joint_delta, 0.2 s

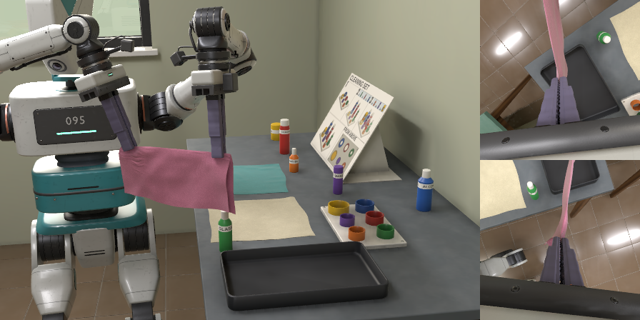R joints 125 -1 -85 67 -64 86 14, 445 131 286, 18 30 -94, 86 -51 0, 3. L joints 134 36 -114 63 -65 100 -98, 552 311 287, 18 0 -98, -84 51 -15, 2. Torso joints 214. Base. Camera 1695 130 654, -93 18 -32, 20 98 -2

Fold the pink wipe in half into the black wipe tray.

R500500500500500501500501 L500500500500499500499498 B500500500
